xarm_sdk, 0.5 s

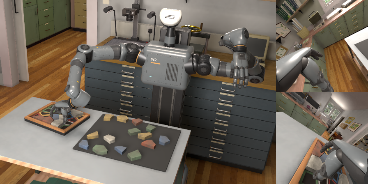R 540 -474 59, -4 -25 -97, -24 -94 25, 46, tips 17 3 124, 27 88 125, 6 44 68, -13 41 61. L 370 401 384, 0 0 -100, -96 -29 0, 96, tips 17 13 122, 29 -106 123, 6 -107 125, -18 -107 121. Base. Camera 1947 373 990, -87 -25 -42, -30 95 6
right.set_servo_cartesian([539.7, -474.3, 58.6, 165.3, -1.2, -13.9])
right.set_gripper_position(408)
right.move_thumb(17.0, 3.4, 123.8)
right.move_index(27.3, 87.8, 125.2)
right.move_middle(5.6, 44.3, 67.9)
right.move_ring(-13.3, 41.0, 60.7)
left.set_servo_cartesian([370.5, 401.0, 383.9, 180.0, 0.0, -73.1])
left.set_gripper_position(850)
left.move_thumb(16.9, 12.7, 122.0)
left.move_index(29.1, -106.0, 123.5)
left.move_middle(5.6, -106.9, 124.6)
left.move_ring(-18.0, -107.0, 121.0)
base.move(0.0, 0.0, 0.0)

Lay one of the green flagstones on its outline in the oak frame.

right.set_servo_cartesian([523.9, -414.9, 72.7, 167.4, -0.9, -5.1])
right.set_gripper_position(455)
right.move_thumb(17.0, 0.2, 123.7)
right.move_index(27.6, 92.4, 125.1)
right.move_middle(5.6, 44.3, 73.9)
right.move_ring(-13.2, 39.9, 66.7)
left.set_servo_cartesian([370.4, 401.1, 384.0, 180.0, 0.0, -73.1])
